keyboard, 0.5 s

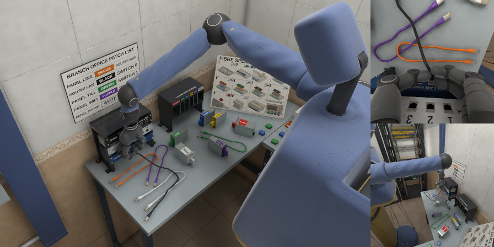R -239 1121 1026, -6 100 5, -71 -1 -70, 1, tips 0 -14 159, 15 6 155, -15 14 161. Base. Camera 1205, 0 67 74, 100 -1 0

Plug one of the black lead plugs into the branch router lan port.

> d9 r1 s9 x1
